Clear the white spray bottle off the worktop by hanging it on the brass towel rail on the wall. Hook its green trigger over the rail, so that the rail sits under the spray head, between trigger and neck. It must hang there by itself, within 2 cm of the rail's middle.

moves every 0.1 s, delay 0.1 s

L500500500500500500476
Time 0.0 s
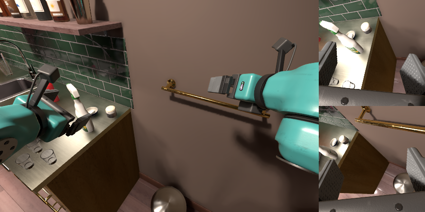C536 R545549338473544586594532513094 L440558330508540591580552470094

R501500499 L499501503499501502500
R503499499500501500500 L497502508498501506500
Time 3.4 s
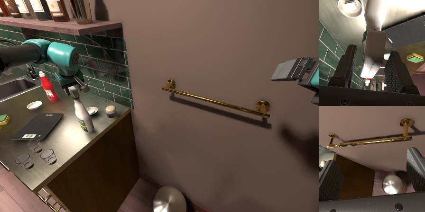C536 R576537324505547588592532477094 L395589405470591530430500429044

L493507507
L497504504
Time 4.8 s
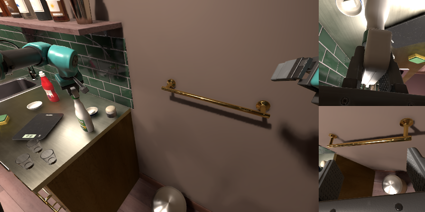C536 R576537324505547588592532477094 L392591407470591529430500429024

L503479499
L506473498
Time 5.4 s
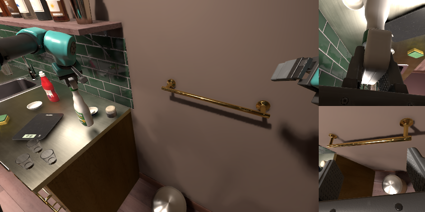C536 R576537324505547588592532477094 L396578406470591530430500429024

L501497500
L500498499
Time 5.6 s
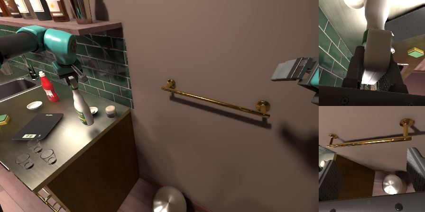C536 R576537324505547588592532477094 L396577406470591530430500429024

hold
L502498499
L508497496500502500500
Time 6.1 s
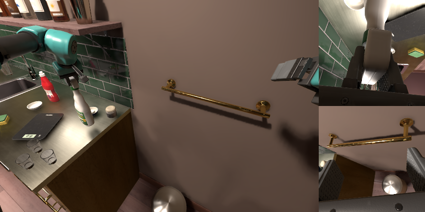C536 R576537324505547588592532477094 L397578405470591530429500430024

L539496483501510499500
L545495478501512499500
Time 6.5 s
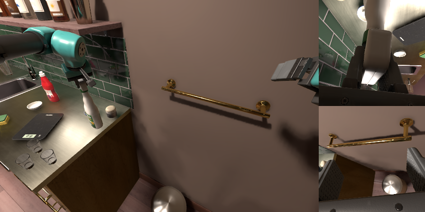C536 R576537324505547588592532477094 L413577398476590537419503441024

L551496475502514500500
L550496474502514500500
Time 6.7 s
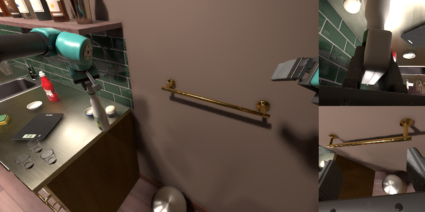C536 R576537324505547588592532477094 L424576393481589541413505450024

L549497474502514500500
L549497474502514500500
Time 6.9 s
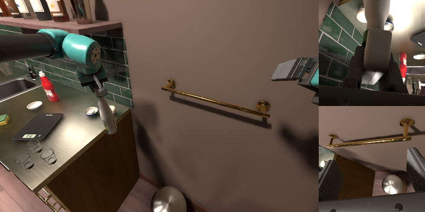C536 R576537324505547588592532477094 L435576388486588544409505460024

L550496473502514500500
L550497474501514500500
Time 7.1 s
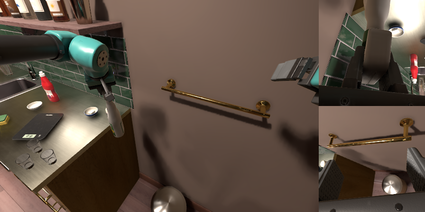C536 R576537324505547588592532477094 L446576382490588547405506470024

L550497474502514500500
L550497475502514500500
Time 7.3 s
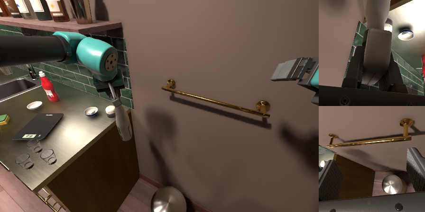C536 R576537324505547588592532477094 L457576376496587549402506480024

L549497474502513501500
L550497475502513501500
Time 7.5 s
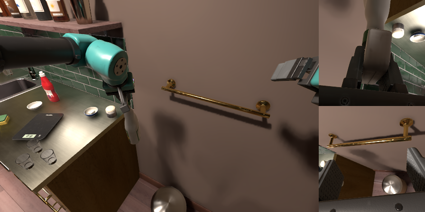C536 R576537324505547588592532477094 L468576371501586550401506491024

L550497476502514501500
L551497477502514501500
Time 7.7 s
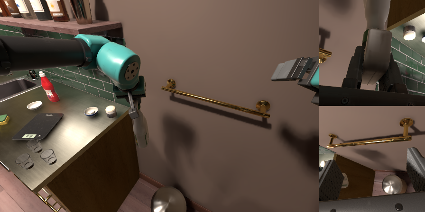C536 R576537324505547588592532477094 L479575365505586551400505501024

L552497478502514501500
L553498479502514501500
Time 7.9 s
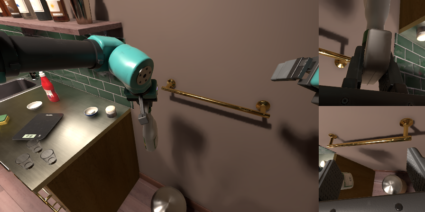C536 R576537324505547588592532477094 L490575360510585552401504511024

L552498481501514501500
L553497484501514501500
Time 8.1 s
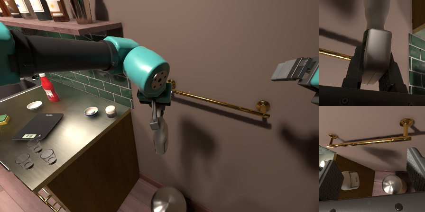C536 R576537324506547588592532477094 L502575355514585551403503522024

L553497488502513501500
L551498493502512501500
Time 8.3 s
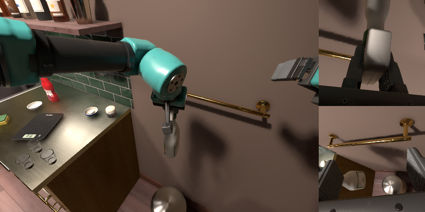C536 R576537324506547588592532477094 L513575351519585550405502532024

L543498497501511501500
L533498501501509501500
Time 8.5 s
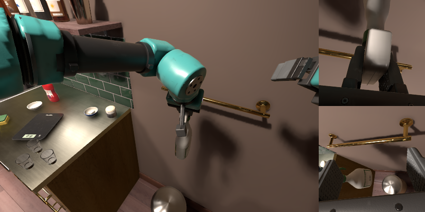C536 R576537324506547588592532477094 L525575350523584549409501541024

L520498504501505500500
L509498503501502500500
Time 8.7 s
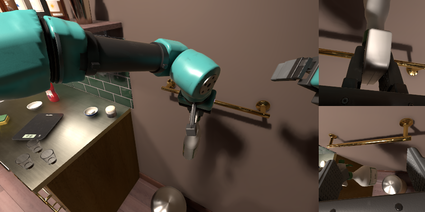C536 R576537324506547588592532477094 L532575349526584547412500547024

hold
hold
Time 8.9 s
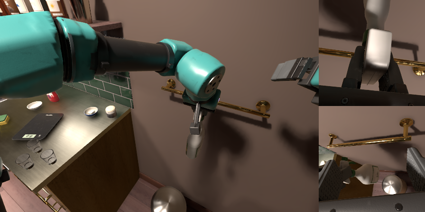C536 R576537324505547588592532477094 L535575350526584547413500549024

hold
L503497506
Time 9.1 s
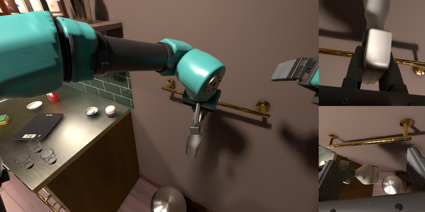C536 R576537324505547588592532477094 L535575350526584547413500549024

L507496513
L511495523501500499500
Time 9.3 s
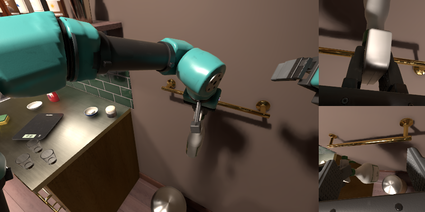C536 R576537324505547588592532477094 L536575352526584547413500549024

L514493529
L515493530
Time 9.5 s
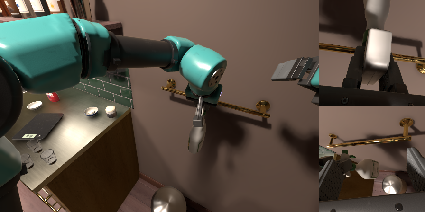C536 R576537324505547588592532477094 L539574358527584547413500549024

L514493527
L512494523
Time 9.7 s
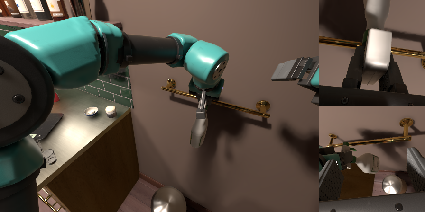C536 R576537324506547588592532477094 L542573364526584547413500549024

L511495518
L509497515
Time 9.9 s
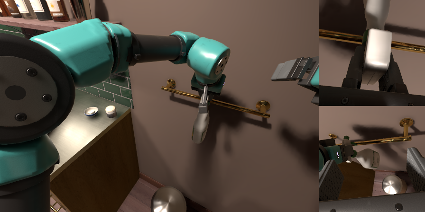C536 R576537324505547588592532477094 L544572369527584547413500549024

L507500512
L505503508
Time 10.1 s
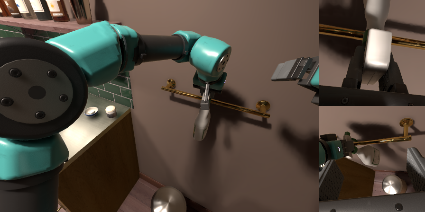C536 R576537324505547588592532477094 L546572372527584547413500549024

L503506505
L501507503
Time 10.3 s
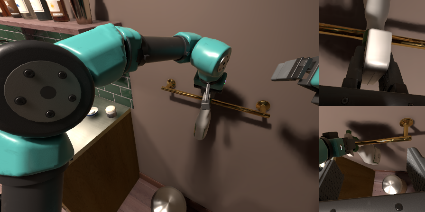C536 R576537324505547588592532477094 L547574374527584547413500549024

L500507501
L500508500
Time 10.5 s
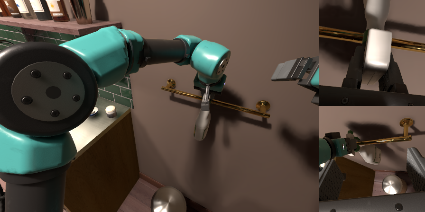C536 R576537324505547588592532477094 L548576375527584547413500549024

L500508501
L500506501
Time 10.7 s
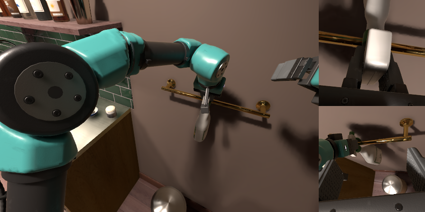C536 R576537324505547588592532477094 L548578375527584547413500549024

L500505501
L500504500
